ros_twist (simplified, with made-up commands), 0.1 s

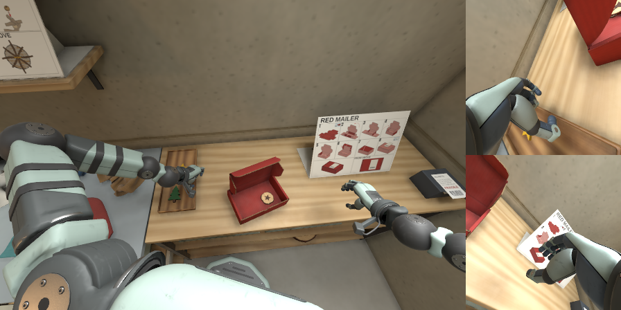R 439 -292 990, 25 6 -97, 94 22 26, 40, tips 13 13 105, 18 66 106, 3 66 105, -10 66 102. L 427 255 867, -1 0 -100, -97 23 1, 31, tips 13 -9 91, 13 -69 91, 5 -37 63, -9 -34 56. Base. Head 14 53. Camera 125 18 1525, 58 15 -80, 25 -97 0

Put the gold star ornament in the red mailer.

right_twist: {linear: {x: 0.000, y: 0.000, z: 0.000}, angular: {x: 0.00, y: 0.00, z: 0.00}}
right_gripper: {position: 0.040}
right_thumb: {thumb_x: 0.000, thumb_y: 0.000, thumb_z: 0.000}
right_index: {index_x: 0.000, index_y: 0.000, index_z: 0.000}
right_middle: {middle_x: 0.000, middle_y: 0.000, middle_z: 0.000}
right_ring: {ring_x: 0.000, ring_y: 0.000, ring_z: 0.000}
left_twist: {linear: {x: 0.122, y: 0.180, z: -0.025}, angular: {x: 0.00, y: 0.00, z: 0.10}}
left_gripper: {position: 0.032}
left_thumb: {thumb_x: 0.000, thumb_y: 0.000, thumb_z: 0.000}
left_index: {index_x: 0.000, index_y: 0.000, index_z: 0.000}
left_middle: {middle_x: 0.000, middle_y: 0.000, middle_z: 0.000}
left_ring: {ring_x: 0.000, ring_y: 0.000, ring_z: 0.000}
cmd_vel: {linear: {x: 0.000, y: 0.000}, angular: {z: 0.00}}
head: {pan: 0.00, tilt: 0.00}
